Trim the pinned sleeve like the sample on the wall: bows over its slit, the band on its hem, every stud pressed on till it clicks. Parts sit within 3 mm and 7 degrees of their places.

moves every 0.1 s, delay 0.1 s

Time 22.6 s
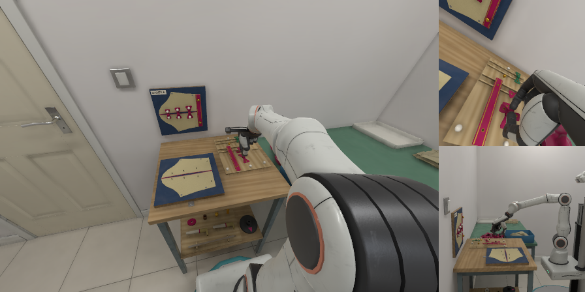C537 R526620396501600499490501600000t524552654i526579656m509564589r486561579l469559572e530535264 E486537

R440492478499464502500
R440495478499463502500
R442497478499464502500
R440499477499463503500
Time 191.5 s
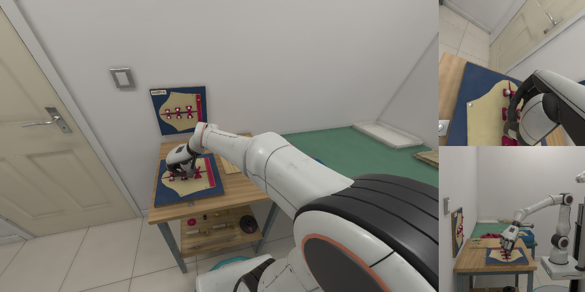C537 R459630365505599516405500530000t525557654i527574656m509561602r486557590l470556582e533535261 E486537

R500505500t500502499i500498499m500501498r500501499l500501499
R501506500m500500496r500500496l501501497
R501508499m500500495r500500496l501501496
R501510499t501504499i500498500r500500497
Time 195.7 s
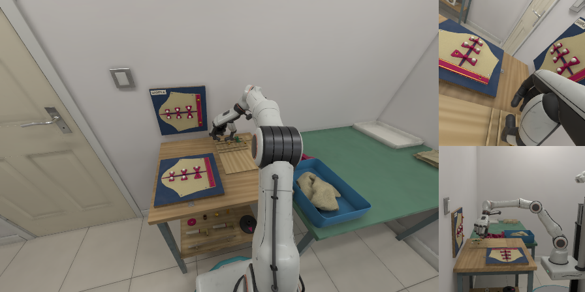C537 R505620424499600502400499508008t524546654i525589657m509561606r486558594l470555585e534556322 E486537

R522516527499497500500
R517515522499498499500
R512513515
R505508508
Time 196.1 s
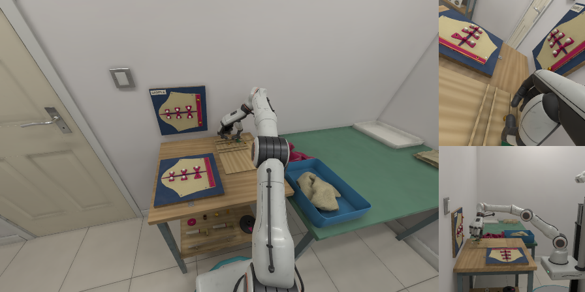C537 R515627436499600499400499504008t524546654i525589657m509561606r486558594l470555585e539574338 E486537

hold
hold
hold
R500499499
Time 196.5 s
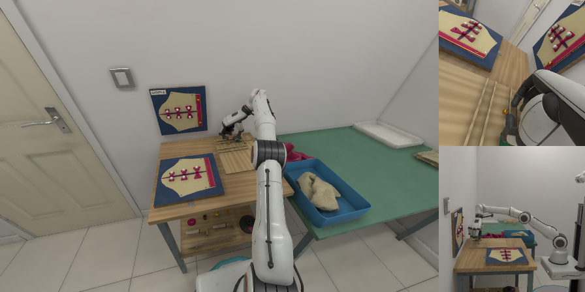C537 R517629438500600499400500504008t524546654i525589657m509561606r486558594l470555585e539578341 E486537

hold
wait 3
R498499498503497500500t500499500i500501500
R496500497506495500500
R495501496508494500500
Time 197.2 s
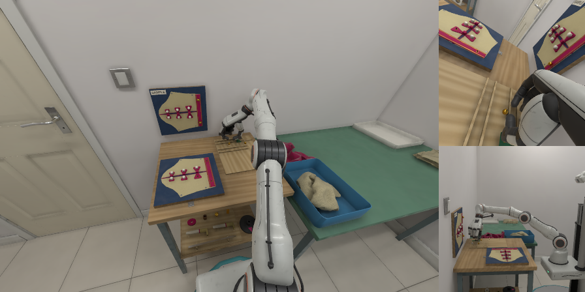C537 R517629438500600501400500502008t524546654i525589657m509561606r486558594l470555585e539577340 E486537

R496504496508494500500
R497506497508494500500
R497508498507495500500
R498508498504497500500
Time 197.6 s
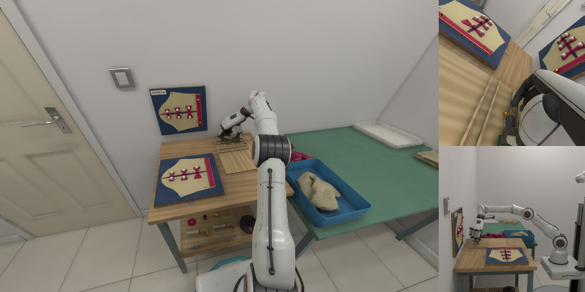C537 R515631438499599513400500493009t524545655i525590657m509561606r486558594l470555585e538569334 E486537

R499508498502499501500
R500508499
R501505499
R501502499
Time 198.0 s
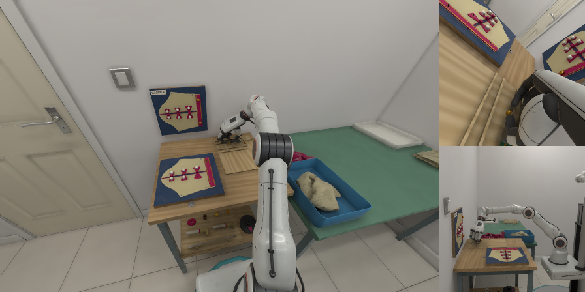C537 R514635438498598517400500490009t524545655i525590657m509561606r486558594l470555585e538566333 E486537

hold
hold
Rt500505500i500496500
hold
hold
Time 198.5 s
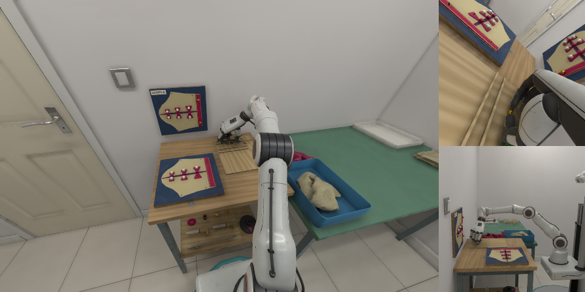C537 R514636438498598517400499490006t524548655i525588657m509561606r486558594l470555585e538566333 E486537

Rt500502500i500496500
Rt500502500
Rt500502500i500496500
Rt500503500i500496500
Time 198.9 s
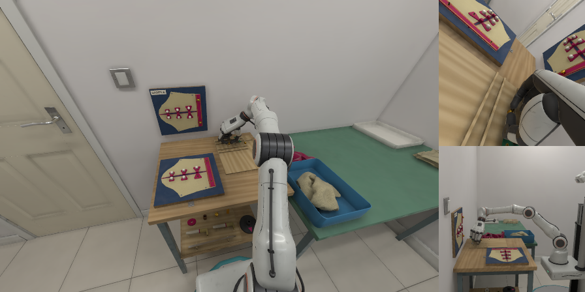C537 R514636438498598517400500490000t524551655i525584657m509561605r486558594l470555585e538566333 E486537

Rt500503500i500496500
Rt500503500i500496500
Rt500501499i500499499
Rt501502498i501497498m500500497r500500498l500501498
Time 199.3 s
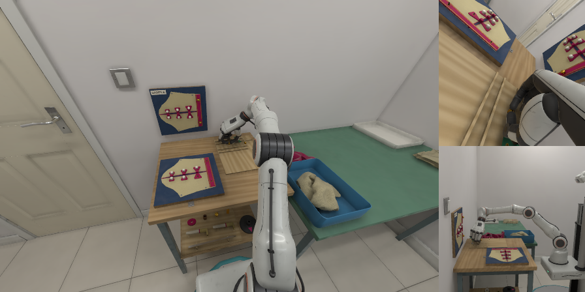C537 R514636438498598517400500490000t524553655i526581658m509561605r486558594l470555585e538566333 E486537

Rt501504498i501496498m500500496r500500496l500501497
Ri501495498m500500496r500500496l501500496
Ri501494498m500500496r500500496l501501497
Rt501505497i501494497m500500495r500500496l501501496
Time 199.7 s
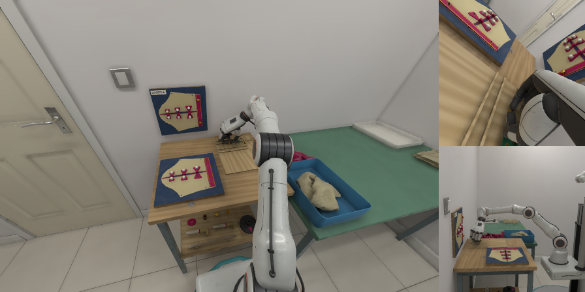C537 R514636438498598517400500490000t524553655i526581657m509561601r486557590l470556581e538566333 E486537

Rr500500496
Rm500500496r500501496l500501497
R500495499m500500496r499501496l500501497
R500487499m500500496r499501496l500501497
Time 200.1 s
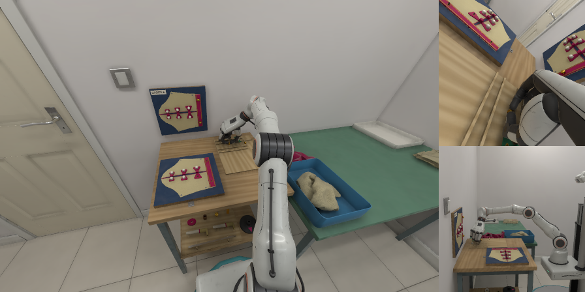C537 R514636438498599517400500490000t524552655i526580657m509562595r486558585l470557577e538566333 E486537

R495479492m500500496r499501496l500501497
R485475479
R476475468t501507497m500502498r500502498l500501498
R472479460m500502498
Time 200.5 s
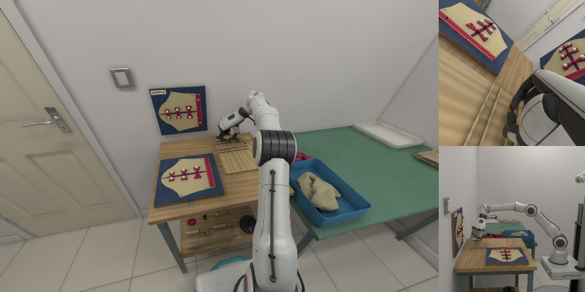C537 R510627432498598518400499490000t525552655i526580657m509562591r486559581l469559573e536562328 E486537

R469485456t501508497i501493497r500502499
R469491455t501509496i501492496
R468497455t501510495i502491495
R468501454t501511495i502490494
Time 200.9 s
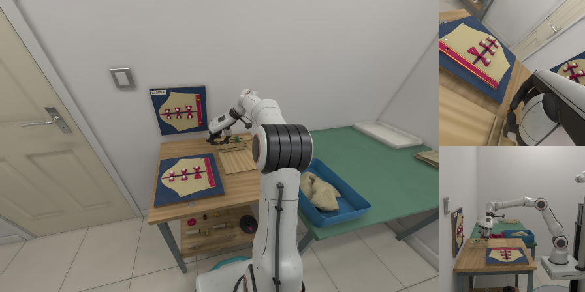C537 R496622413498598518400500491000t524553655i526580657m509564589r486561580l469559572e531547310 E486537

R470506458t501512495i502489494
R475510465499501501500
R483513474t502512494
R491513486
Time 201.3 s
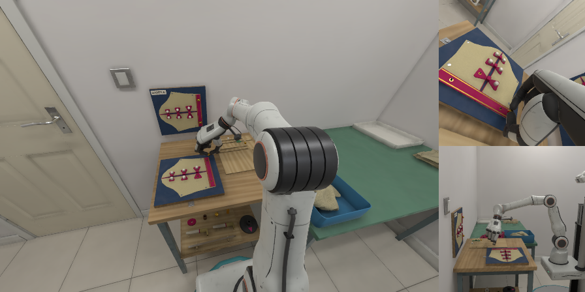C537 R484625396499598518400500492000t524553655i526580657m509564589r486561579l469559572e528540294 E486537

R496510494
Rt502510495i502490495
Rt502507497i501493497m500501499
R501499499t502506497i501495497
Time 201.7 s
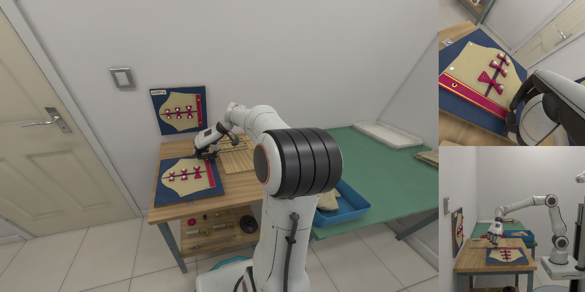C537 R482629394498598517400500492000t524553655i526580657m509564589r486561579l469559572e528539291 E486537

hold
R501500500
R501501500
R501502500
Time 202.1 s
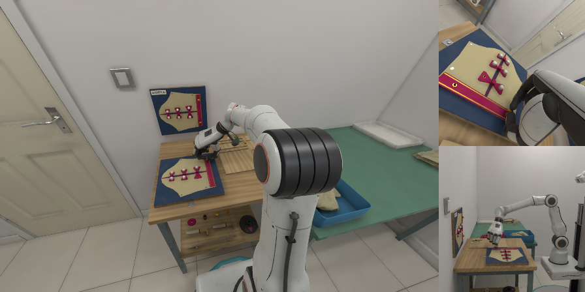C537 R482629394498599517400499492000t525553655i526581657m509565588r486561579l469559572e528539292 E486537

R501502499
R500502499
R500501499
R500501499
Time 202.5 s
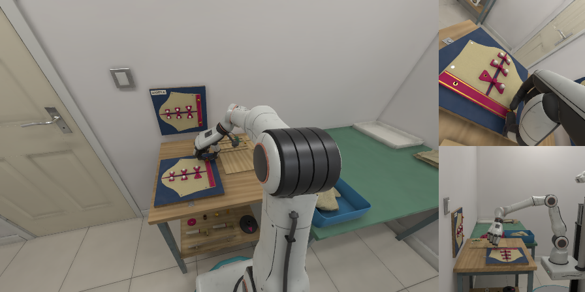C537 R482630394498599517400499492000t525553655i526581657m509565588r486561579l469559572e528539292 E486537

R501501499
R501502500
Ri501493497m500499501
R500499499t501508496i502492496
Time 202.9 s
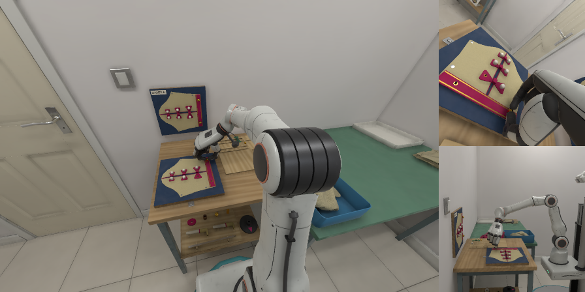C537 R482631394498599517400499492000t525553655i526581657m509565588r486561579l469559572e528539292 E486537

Rt501509496i502491496
hold
hold
hold
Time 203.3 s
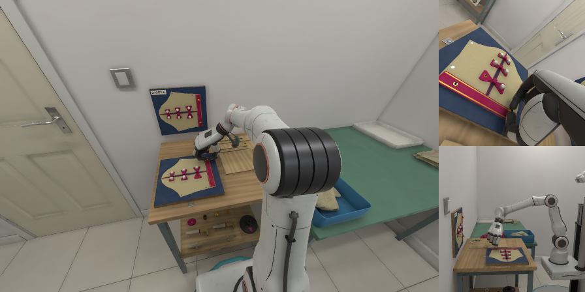C537 R482630394498599517400499492000t525553655i526581657m509564589r486561579l469559572e528539292 E486537

R501500500
Rt501507497i501493497m500501499r500501499l500500499
R501499500t501506497i501494497
R501498499t501507497i501493497l501500500
R501498500t500506497i500494497
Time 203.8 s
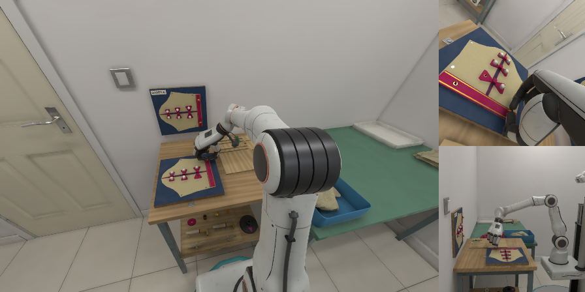C537 R483630394498599517400499492000t525553655i526581657m509564588r486561579l468559572e528539292 E486537

hold
R500500500
hold
R500501499
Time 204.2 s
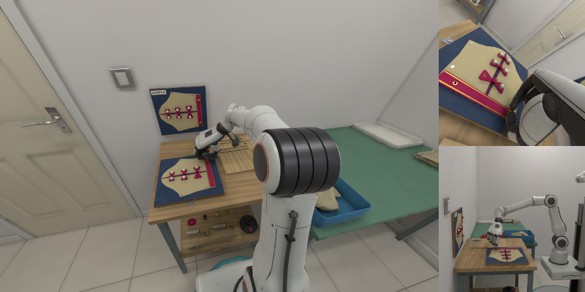C537 R483630394498599517400499492000t524553655i526581657m509565588r486562579l469559572e528539292 E486537

R501502499
hold
R500501500
R500502500
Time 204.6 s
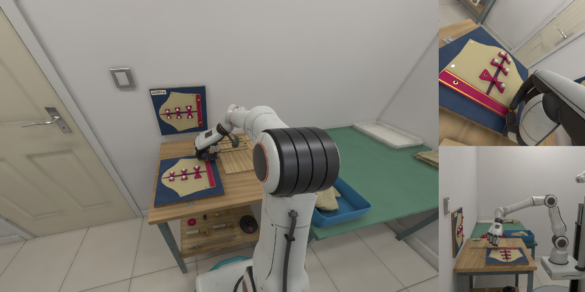C537 R483631394498599517400499492000t524553655i526581657m509565588r486562579l469559572e528539292 E486537

R500502499
R501503499
R501503499
R501504499i501494497m500499501
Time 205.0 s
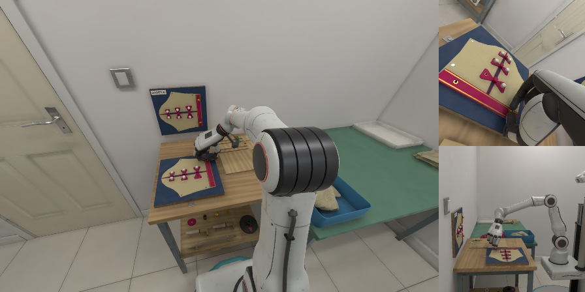C537 R482632394498599517400499492000t524553654i526581657m509565588r486562579l469559572e528540293 E486537

R501499499t502507497i501493497
hold
hold
hold
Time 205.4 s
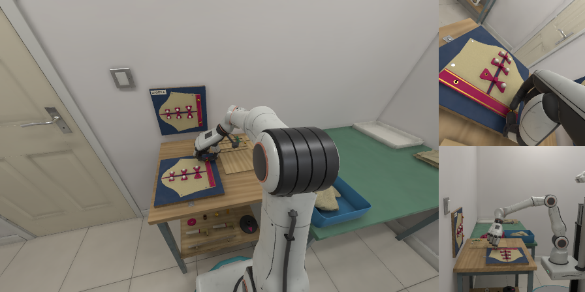C537 R483632394498599517400499492000t524552655i526580657m509564589r486562579l469559572e528540293 E486537

hold
hold
Rt501504498i501496498
Rt499500500i500499500
